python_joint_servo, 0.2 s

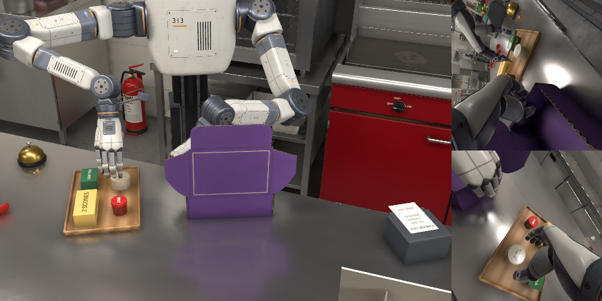R joints 94 67 -114 128 -129 63 -107, 446 -253 86, -17 0 -99, 99 0 -17, 77, tips 15 1 125, 21 93 126, 4 93 125, -12 94 122, -28 95 107. L joints 47 13 -55 92 56 -73 -55, 534 -62 62, 39 0 -92, 24 96 11, 9, tips 17 -32 124, 20 -57 126, 4 -55 125, -12 -52 121, -28 -51 109. Torso joints 791. Camera 1788 -132 921, -85 12 -52, 14 99 1
right.servo_j([1.636, 1.167, -1.987, 2.240, -2.252, 1.099, -1.865])
right.gripper.move(0.077)
right.move_thumb(0.015, 0.001, 0.125)
right.move_index(0.021, 0.093, 0.126)
right.move_middle(0.004, 0.093, 0.125)
right.move_ring(-0.012, 0.094, 0.122)
right.move_little(-0.028, 0.095, 0.107)
left.servo_j([0.817, 0.234, -0.962, 1.612, 0.984, -1.269, -0.952])
left.gripper.move(0.009)
left.move_thumb(0.017, -0.032, 0.124)
left.move_index(0.020, -0.057, 0.126)
left.move_middle(0.004, -0.055, 0.125)
left.move_ring(-0.012, -0.052, 0.121)
left.move_little(-0.028, -0.051, 0.109)
torso.move(0.791)

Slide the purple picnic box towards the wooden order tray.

right.move_index(0.021, 0.094, 0.126)
right.move_middle(0.004, 0.094, 0.125)
right.move_ring(-0.013, 0.094, 0.122)
left.gripper.move(0.037)
left.move_thumb(0.016, -0.014, 0.123)
left.move_index(0.020, -0.077, 0.124)
left.move_middle(0.004, -0.075, 0.125)
left.move_ring(-0.012, -0.071, 0.122)
left.move_little(-0.028, -0.073, 0.109)
